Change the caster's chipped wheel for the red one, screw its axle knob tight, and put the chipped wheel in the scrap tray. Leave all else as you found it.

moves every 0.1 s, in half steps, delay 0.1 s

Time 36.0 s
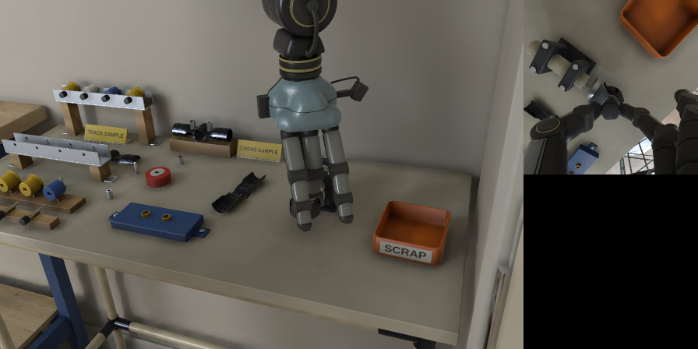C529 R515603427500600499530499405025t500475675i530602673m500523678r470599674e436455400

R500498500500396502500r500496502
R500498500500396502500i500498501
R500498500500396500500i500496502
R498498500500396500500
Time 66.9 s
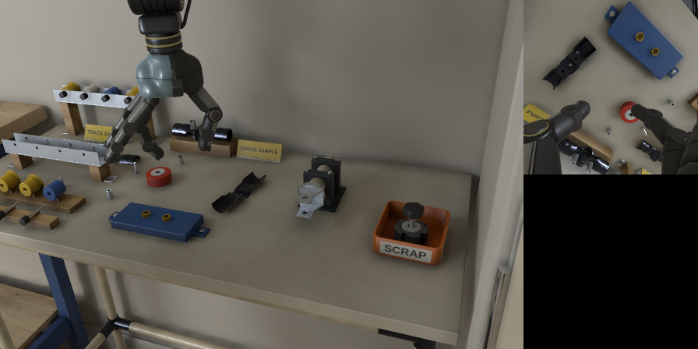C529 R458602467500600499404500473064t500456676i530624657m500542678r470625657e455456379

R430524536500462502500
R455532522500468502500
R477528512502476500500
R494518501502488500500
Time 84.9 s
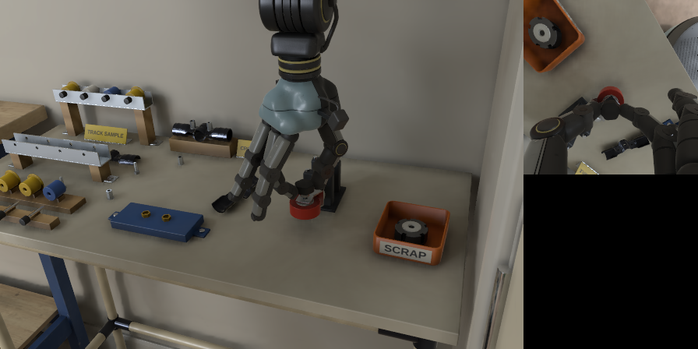C529 R514603427500600501407500464025t500474675i530595676m500522677r470604673e471462347

R500500498500602500500
R500500498500602500500
R500500498500602500500
R500500498500604500500
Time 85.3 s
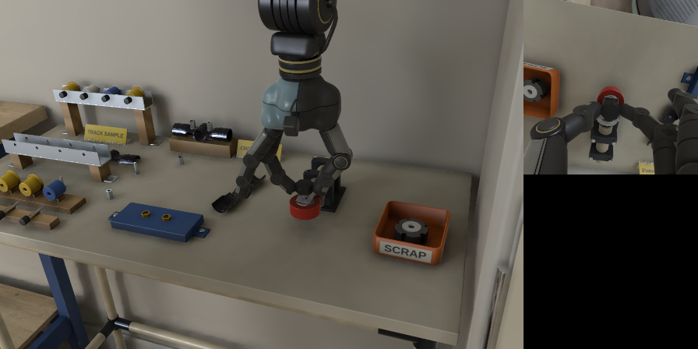C529 R515603427500600500407500535025t500474675i530595676m500523678r470604673e465457356

R500500498500606500500
R500500498500606500500
R500500498500606500500
R500500498500604500500
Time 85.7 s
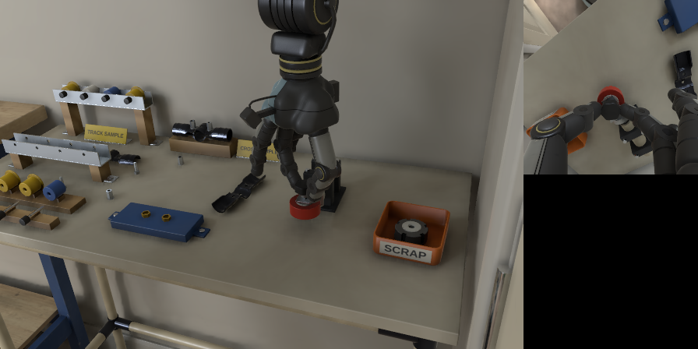C529 R515603427500600500456500590025t500475675i530595676m500523678r470605673e459454364

R500500498500604500500
R498500498500606500500
R500500498500606500500
R500500498500604500500
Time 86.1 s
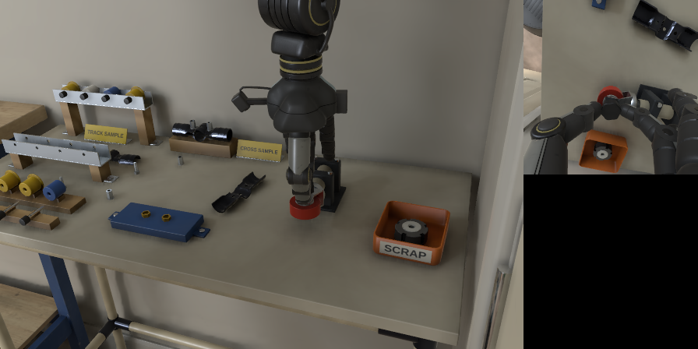C529 R515603427500600501529499596025t500475675i530595676m500523678r470605673e454453372

R500500498500604500500
R500500498500604500500
R500500500500604500500
R500500500500604500500
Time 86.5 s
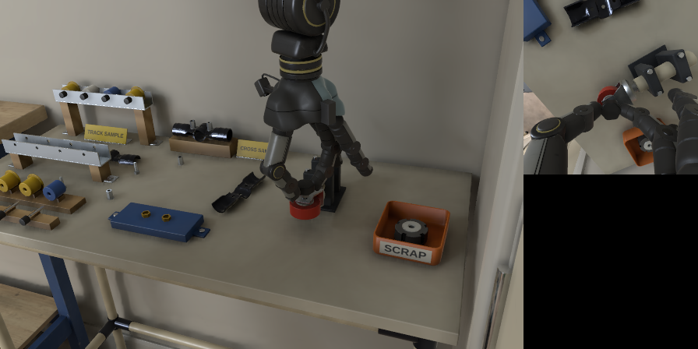C529 R515603427500600501587500550025t500475675i530595676m500523678r470605672e448452380

R500500500500606500500
R500500498500606500500
R500500498500604500500
R500500500500604500500
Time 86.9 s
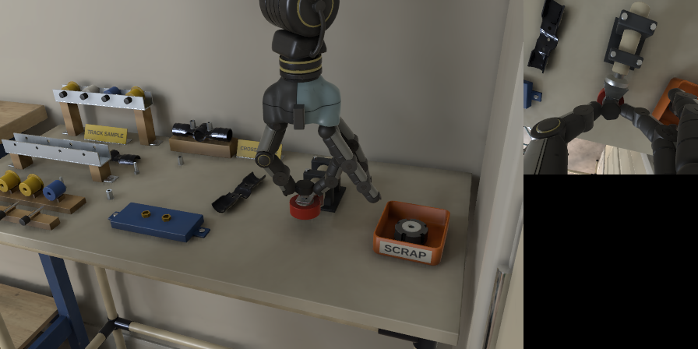C529 R515603427500600501597500476025t500475675i530595676m500523678r470605672e443452388

R500500500500604500500
R500500500500604500500
R502500498500604500500
R502500498500604500500
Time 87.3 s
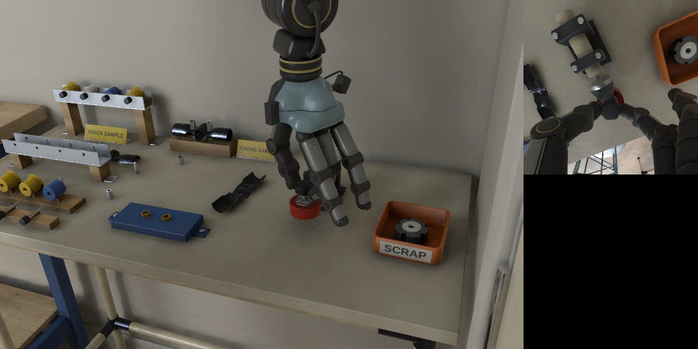C529 R515603427500600501555500417025t500475676i530595676m500523678r470605672e438454397

R502500498500604500500
R502500498500606500500
R502500500498606500500
R502500500498604500500
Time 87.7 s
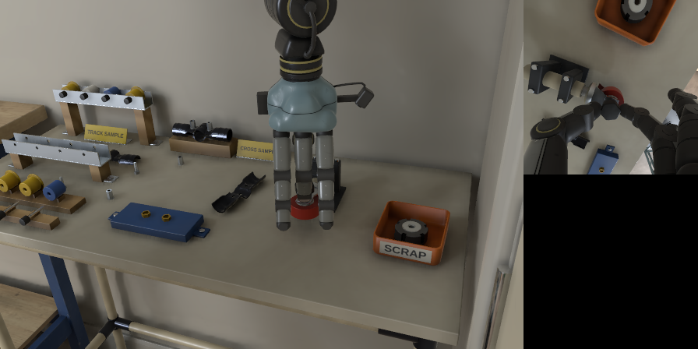C529 R515603427500600501483501401025t500474676i530595676m500522678r470605672e432457405

R502500498500602498500e477518537
R502500498500602498500
R502500498500582498500
R502500498500544500500
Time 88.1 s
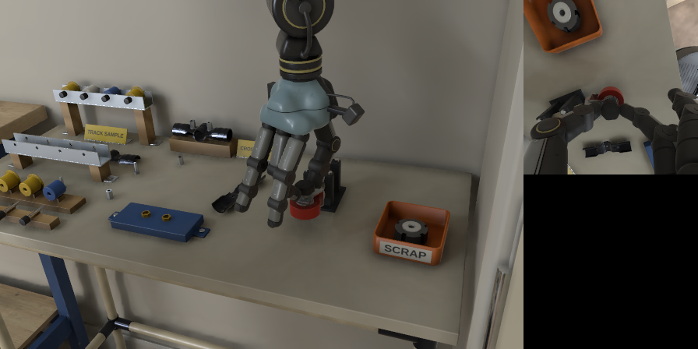C529 R515603428500600500421500439025t500474676i530595676m500523678r470605672e427461414

R502500498500514500500
hold
hold
R500500500500500500500
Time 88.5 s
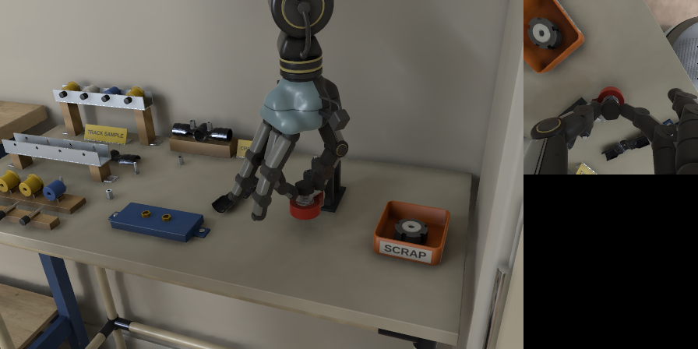C529 R515603428500600500410500457025t500475676i530595676m500523678r470605672e426462416

hold
hold
hold
R502500498500494500500t500509497m500485495r500502499
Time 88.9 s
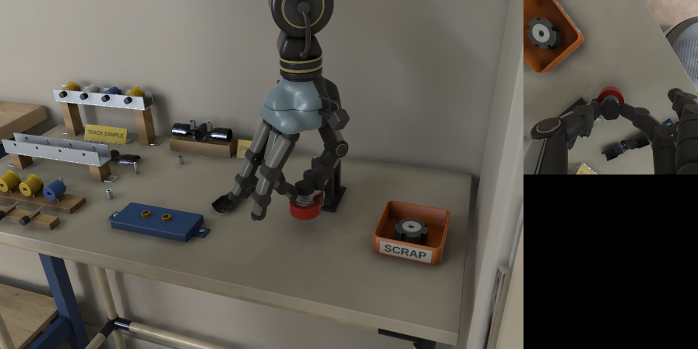C529 R515603428500600500410500457025t500475676i530595676m500523678r470605672e425462416

R502500498500490500500t500502499m500496499r500501500
R502500498500488498500t500499500m500501500
R500500498500482498500
R500500498500452500500t500499500
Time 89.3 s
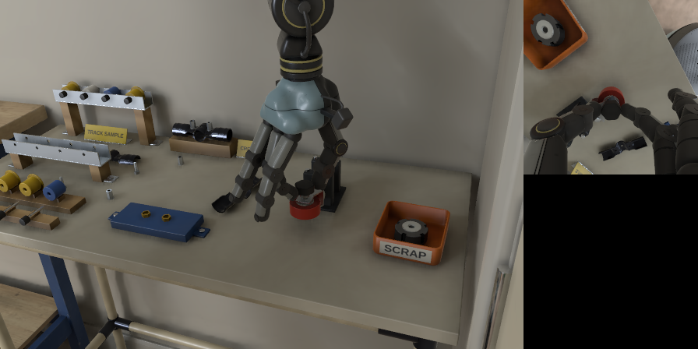C529 R515603428500600500413500451028t500474676i530595676m500525678r470605672e426462416

R500500498500418502500t500499500m500500499
R500500498500400500500t500496500i500502499m500503500r500502499
R500500500500396500500t500494500i500514493m500505500r500509494
R498498500500396500500i500519489m500504500r500512492
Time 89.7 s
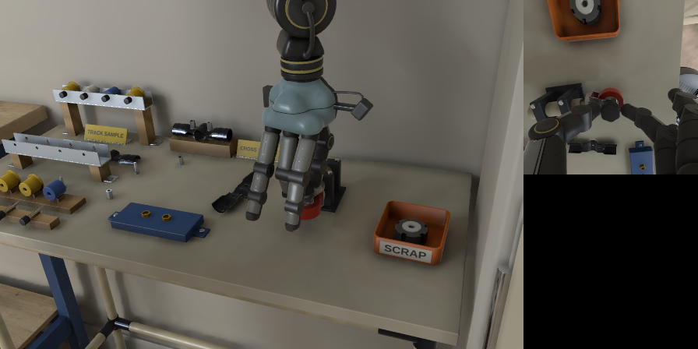C529 R515603427500600500454500411033t500471676i530596676m500527678r470605672e430459410

R500500500500396500500t500498500i500521486m500502500r500514489
R500500500500396502500i500515489
R500500500500396502500i500511492r500509492
R500500500500398500500i500506495r500509492
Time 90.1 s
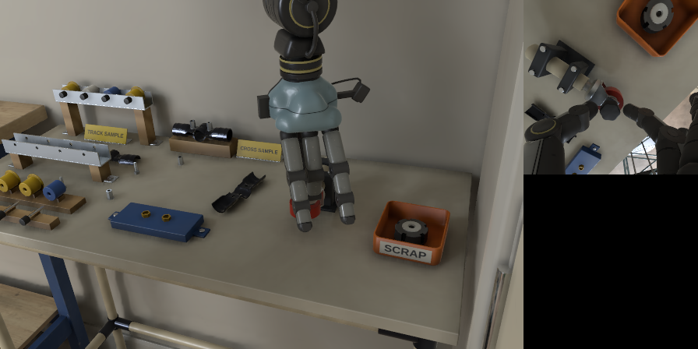C529 R515603427500600500527500404038t500468676i530619661m500530678r470616664e435455401

R500498498500398500500i500503497r500508493
R498498500500398500500i500502498
R500500500500396502500r500503497
R500500500500396502500r500505496
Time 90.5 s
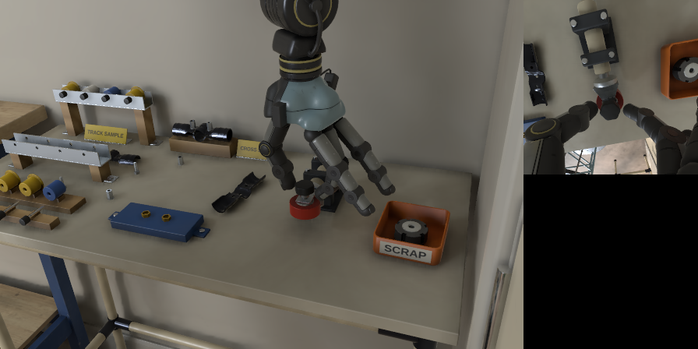C529 R515603427500600500585500447038t500468676i530624657m500530678r470621660e440453393

R500500500500396500500
R500500500500398500500
R500500498500398500500
R500500498500398502500
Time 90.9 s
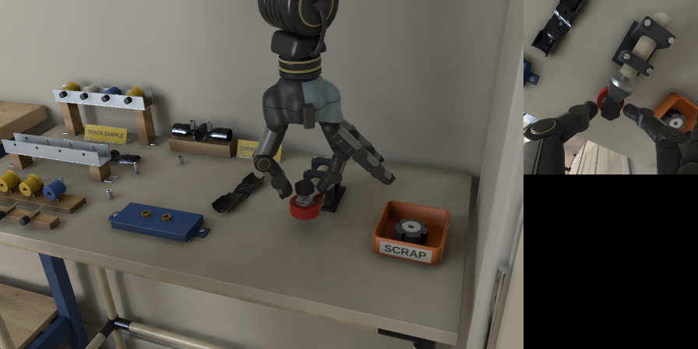C529 R515603427501600500598499519038t500468676i530625657m500530678r470623658e445452385

R500500500500396502500
R500498500500396502500
R500500500500398500500
R500500498500398500500
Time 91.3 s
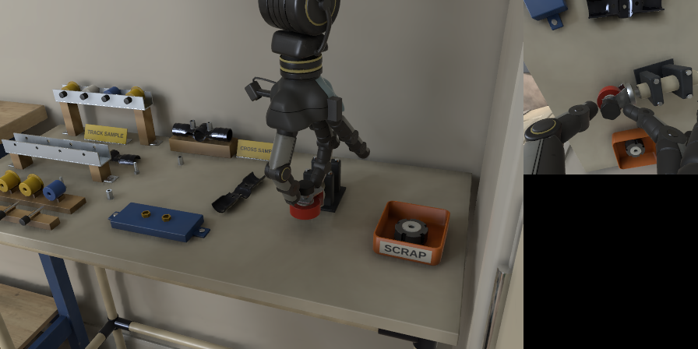C529 R515603427500600500559500581038t500468676i530625657m500530678r470624658e450452377

R500500500500398500500
R500500500500396500500
R500500500500396502500
R500500500500398502500
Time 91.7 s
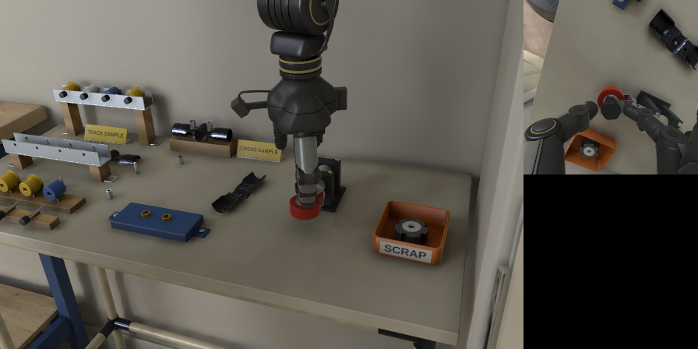C529 R515603427501600500489500599038t500468676i530625657m500530678r470624658e456453369

R500500500500398500500
R498500500500398500500
R500500500500396500500
R502500500500396500500
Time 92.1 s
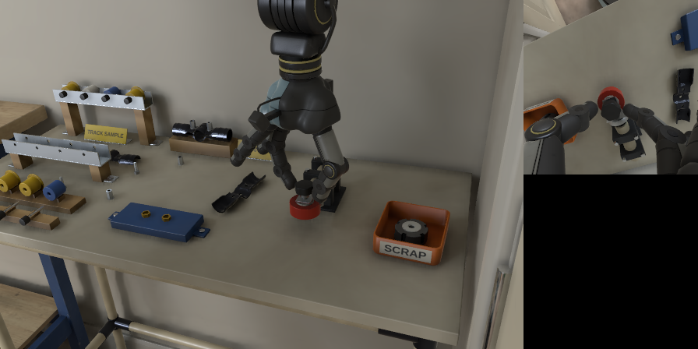C529 R515603427500600500425500566038t500468676i530625657m500530678r470624658e461455361

R500500500500396500500
R498500500500398500500
R500500500500398500500
R500500500500398500500
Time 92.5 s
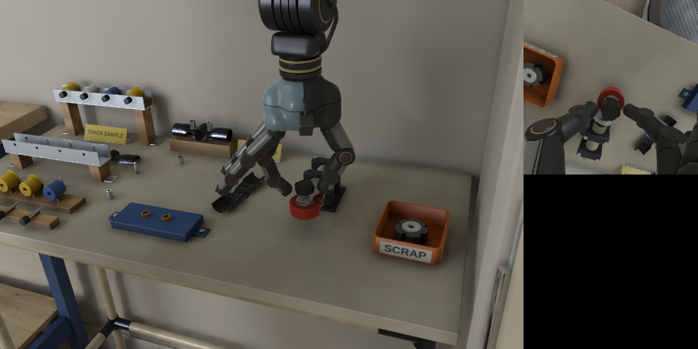C529 R515603427500600500400500497038t500468676i530625657m500530678r470624658e467459353

R500500500500398500500
R498502500500402500500
R500500500500430500500
R500500500500468500500
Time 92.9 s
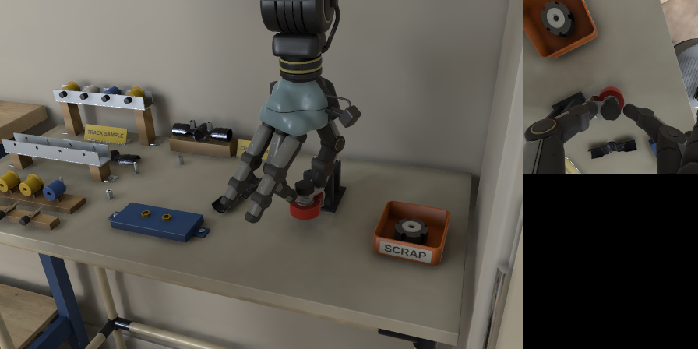C529 R515603427500600500426500433038t500468676i530625657m500530678r470624658e473464344

hold
hold
Rm500499500r500501499
Rt500504500m500496500
Rt500507500m500495500
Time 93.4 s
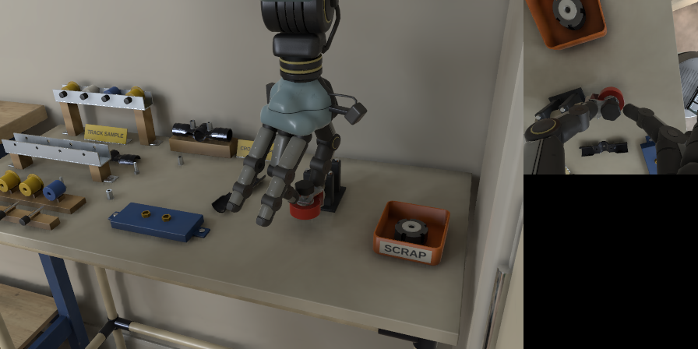C529 R515603427500600500431500427038t500468676i530625657m500530678r470624658e475465343

Rm500495500
Rt500505500m500495500
Rt500501500m500499500
Rt500505498i500497503m500491497r500500499
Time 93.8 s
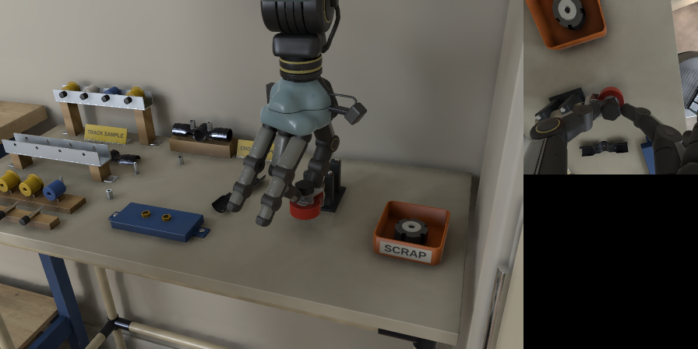C529 R515603427500600500431500428028t500473676i530625657m500525678r470623659e475465343

Rt500511496i500493506m500483493r500496503
Rt500514495i500493506m500478491r500493506
R500498500500528500500i500492506m500479492r500493505
R500498500500568500500t500514495i500492506r500495504
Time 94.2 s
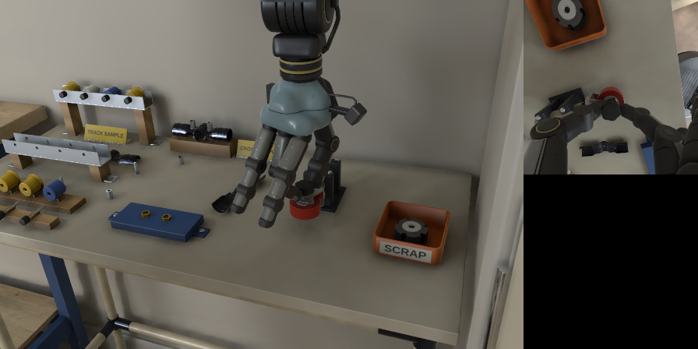C529 R515603427500600500430500429025t500475675i530618662m500523677r470615666e475465343

R500498500500594500500i500492506r500496503
R500498500500600500500i500492505r500494504
R500498500500600500500i500492505r500497502
R500498500500600500500i500492505
